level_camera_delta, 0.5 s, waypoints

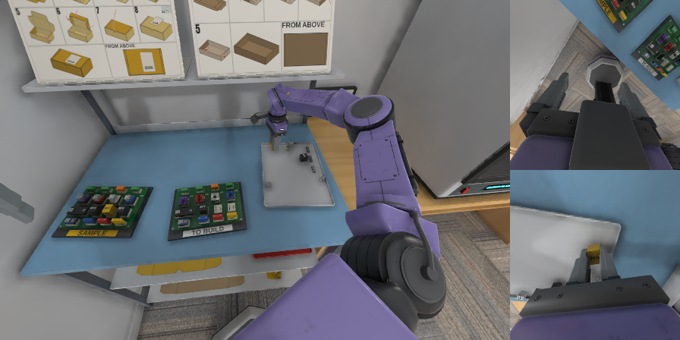R 83 535 636, 0 100 0, -34 0 94, 21. L -397 261 119, 0 100 0, 82 0 58, 94. Base. Head -35 48. Camera 571, 0 74 67, 100 0 0

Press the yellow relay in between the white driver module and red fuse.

R501493499513504501479 L500500500 B500500500
